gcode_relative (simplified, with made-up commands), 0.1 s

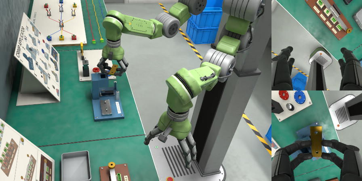R 466 -47 942, 0 -1 -100, -90 44 -1, 21, tips 18 -19 129, 18 18 129, -18 18 129, -18 -18 129. L 386 461 998, -1 0 -100, 65 -76 0, 126, tips 18 74 147, 18 -74 147, -18 -74 147, -18 74 147. Base. Camera 682 970 1681, -24 -74 -62, -96 26 7

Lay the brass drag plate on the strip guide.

T1 G91 G1 X1.3 Y24.1 Z-8.5 A0.0 B0.0 C3.6 S6.2
